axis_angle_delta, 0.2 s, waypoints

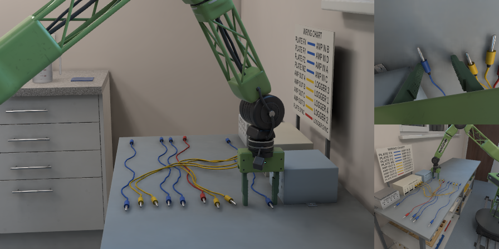R 824 -241 7, 0 0 -100, -84 55 0, 64. Base. Camera -197 -1272 538, 59 77 -22, 79 -61 -1

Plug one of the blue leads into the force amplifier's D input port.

position: 0.0 0.0 -0.3; rotation: -0.30 -0.95 0.10 0.1; gripper: 3.7
base: 0.0 0.1 0.0
